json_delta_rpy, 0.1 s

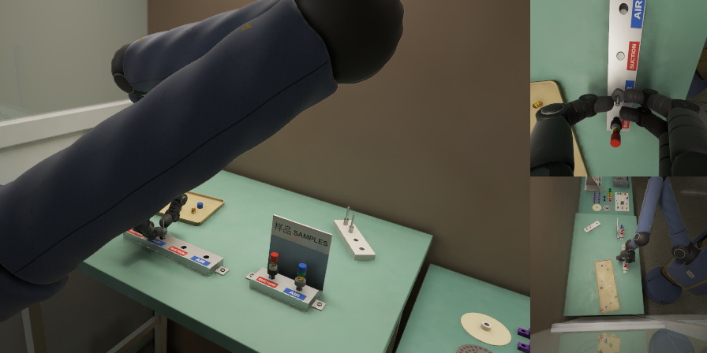R 422 -525 37, 1 0 -100, -69 72 -1, 10, tips 0 -19 159, 15 16 160, -15 12 159. Base. Camera -394 -479 501, 88 -30 -37, -28 -95 9

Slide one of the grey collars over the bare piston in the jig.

{"arm": {"position": {"x": 0.0, "y": 0.0, "z": -1.0}, "grip": 0.06, "thumb": {"thumb_x": 0.0, "thumb_y": -1.0, "thumb_z": 0.0}, "index": {"index_x": 0.0, "index_y": 1.0, "index_z": 1.0}}}
